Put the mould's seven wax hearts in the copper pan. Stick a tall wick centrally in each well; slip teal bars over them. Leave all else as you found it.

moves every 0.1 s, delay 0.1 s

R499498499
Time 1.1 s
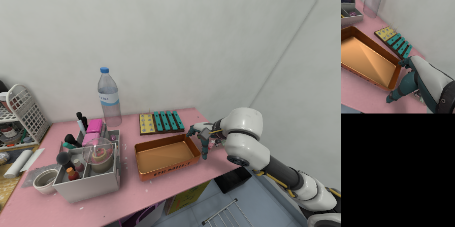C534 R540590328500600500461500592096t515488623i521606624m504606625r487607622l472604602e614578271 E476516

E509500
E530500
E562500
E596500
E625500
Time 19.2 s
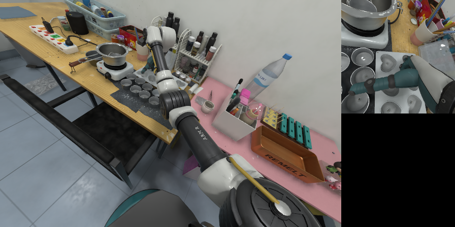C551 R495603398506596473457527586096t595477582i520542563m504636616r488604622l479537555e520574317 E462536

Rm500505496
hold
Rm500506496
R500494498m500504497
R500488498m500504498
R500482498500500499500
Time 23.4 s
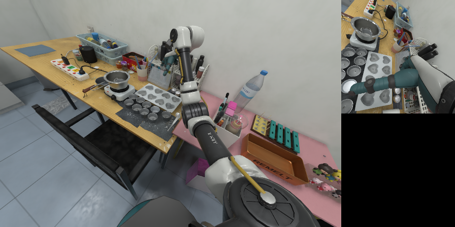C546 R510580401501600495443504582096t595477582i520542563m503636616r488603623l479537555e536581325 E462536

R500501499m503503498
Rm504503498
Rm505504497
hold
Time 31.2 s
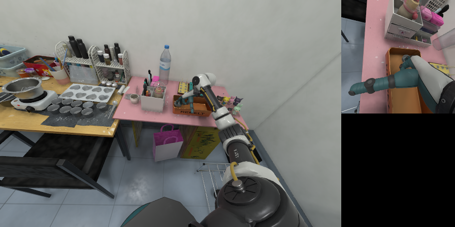C545 R546626387519596479420527554096t595477582i520542563m504636616r487615619l479537555e578592311 E462536

R502476501501503501500
R500468504501507502500
R496460509502511502500
R486455514502512502500
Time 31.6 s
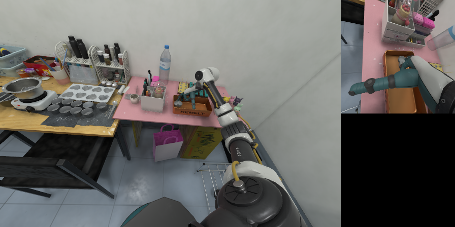C545 R546616388517596479422526557096t595477582i520542563m504636616r487615619l479537555e579588313 E462536

R475456516502512503500
R465457518501510503500
R461461518501508502500
R458464517501506501500
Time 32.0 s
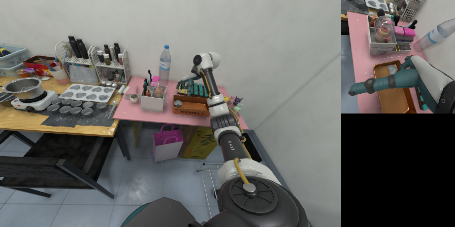C545 R537600395509597479432521570096t595477582i520542563m504636616r487615619l479537555e564586321 E462536

R459467515501505500500
R464473512501504500500
R472479509
R485489505501501500500
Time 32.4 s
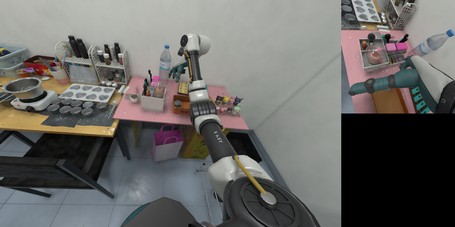C545 R521587402506598479437520575096t595477582i520542563m504636616r487615619l479537555e540576328 E462536

R495494501
hold
R500498498
hold
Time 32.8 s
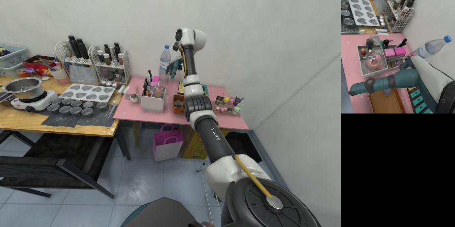C545 R517584403506598480438520576096t595477582i520542563m504636616r487615619l479537555e536573328 E462536

hold
B500500501
B504497508
B511493520
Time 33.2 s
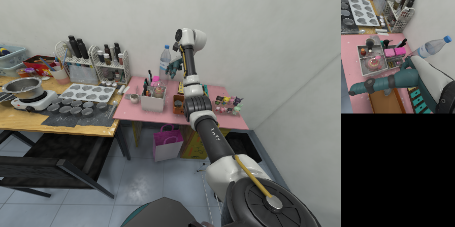C545 R517584403506598480438520576096t595477582i520542563m504636616r487615619l479537555e536573328 E462536

B519488535
B526484549
B532481561
B537479569
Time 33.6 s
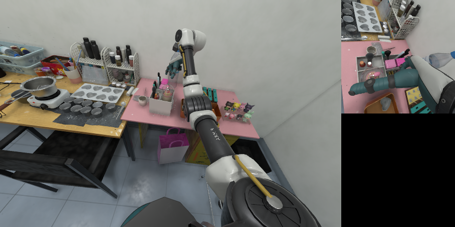C545 R517585404506598480438519576096t595477582i520542563m504636616r487615619l479537555e535573329 E462536

B540477575
B540477575
B539478574
B537479570
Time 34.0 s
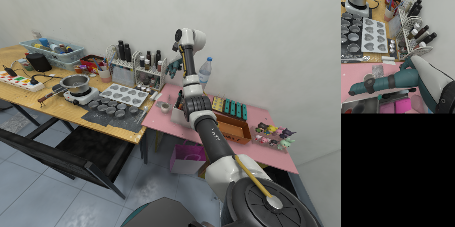C546 R517585403506598480438520576096t595477582i520542563m504636616r487615619l479537555e532573331 E462536

B532481562
B526485550
B520489537
B512493524
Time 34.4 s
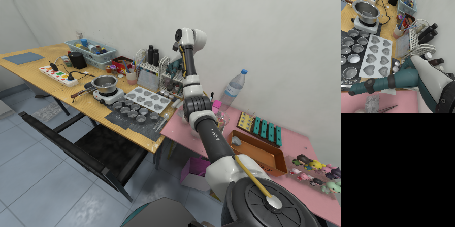C546 R517585403506598479438520576096t595477582i520542563m504636616r487615619l479537555e536573327 E462536

hold
hold
hold
hold
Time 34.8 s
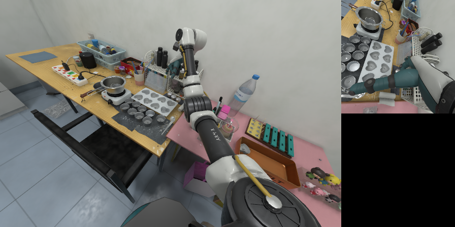C546 R518584403506598480438520576096t595477582i520542563m504636616r487615619l479537555e536573328 E462536

hold
hold
hold
hold
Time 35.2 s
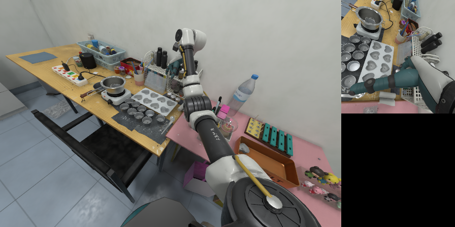C546 R517585403506598480438520576096t595477582i520542563m504636616r487615619l479537555e536573328 E462536

hold
hold
R494505498500502500500
R487514498499504499500
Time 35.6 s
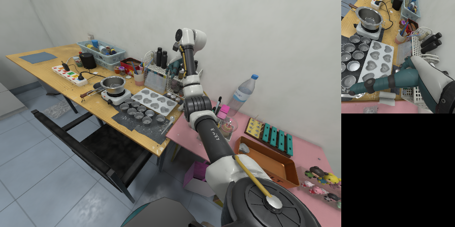C545 R517585403506598480438520576096t595477582i520542563m504636616r487615619l479537555e536573328 E462536

R477527497498506498500
R470536497498507498500
R466543497498508498500
R465544498498508498500
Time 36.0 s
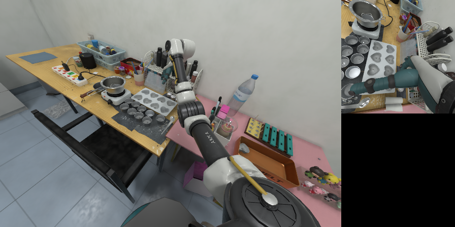C545 R508597403506597477445523581096t595477582i520542563m504636616r487615619l479537555e531579326 E462536

R465545498498508498500
R468543498498507498500
R477537498499505498500
R488527498500503499500
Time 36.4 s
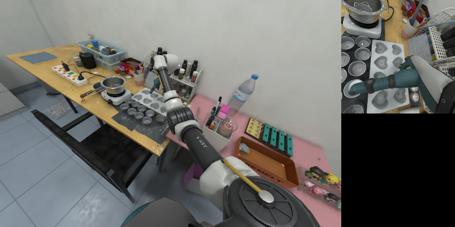C545 R495615403507596472455527585096t595477582i520542563m504636616r487615619l479537555e521585322 E462536

R496514498
R499504498
hold
hold
R500505499
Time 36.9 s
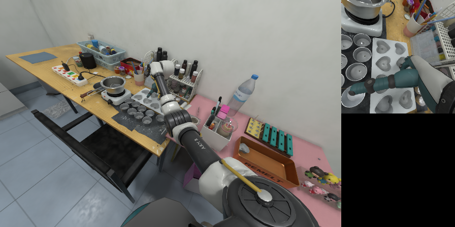C545 R493621403507596472457528586096t595477582i520542563m504636616r487615619l479537555e519588320 E462536

R500512499
R500515498
R500513498
R500511498
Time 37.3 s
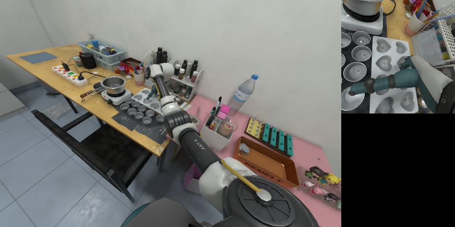C545 R493626403507596472456528586096t595477582i520542563m504636616r487615619l479537555e519589320 E462536

R500510499
R499506501
R498503502
R498500501
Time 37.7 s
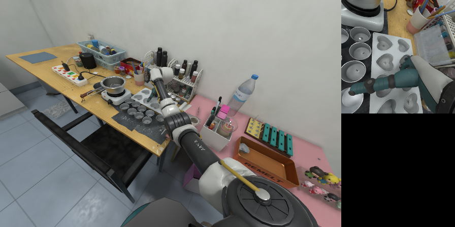C545 R492631403507596472456528586096t595477582i520542563m504636616r487615619l479537555e519590319 E462536

hold
hold
Rm501502499
Rm501501499
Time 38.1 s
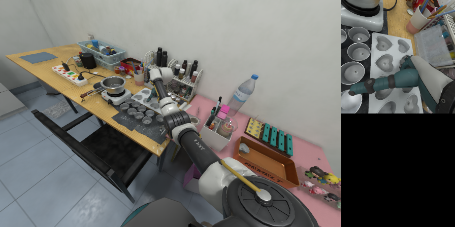C545 R492631404507596473456528586096t595477582i520542563m504636617r487615619l479537555e519589320 E462536

Rr500493502
Rm501502498
Rr500493502
Rm500503498r500494502
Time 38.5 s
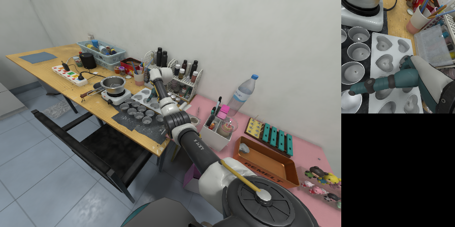C545 R492631404507596473456528586096t595477582i520542563m504636616r487610621l479537555e519589320 E462536

Rr500494501
Rm500503498r500495501
Rr500493502
Rm501503499r500493501
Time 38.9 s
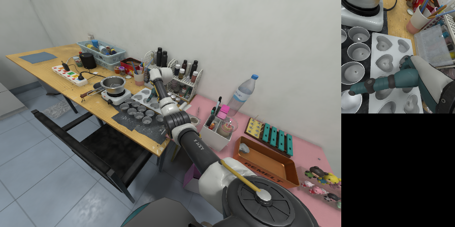C545 R492631404507596473456528586096t595477582i520542563m504636616r487605622l479537555e519589320 E462536

Rm502502499
Rm503503498r500494501
R500498498m503504497
Rm504505496
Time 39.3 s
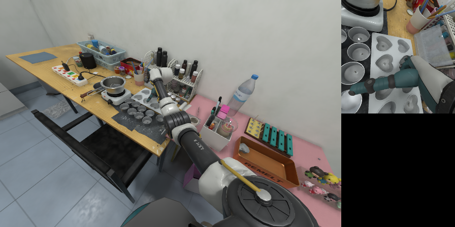C545 R492631404506596473456527586096t595477582i520542563m504635617r487603622l479537555e519589320 E462536

hold
Rm504506496
R500494498m503506496
R500488499500501499500m502506496
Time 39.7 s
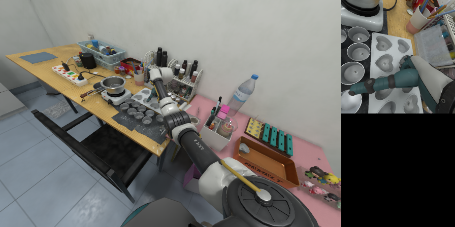C545 R492631404507596473457528586096t595477582i520542563m505635616r488604622l479537555e519589320 E462536

R500482499m501506496
R500479498
R500481498m500506496
hold
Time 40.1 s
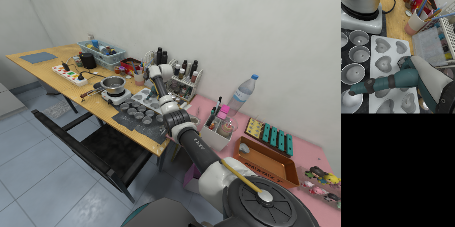C545 R492626404507596472458528586096t595477582i520542563m504636616r488604622l479537555e518587320 E462536

hold
Rm502505496
Rm503504497
R500496498m504504497
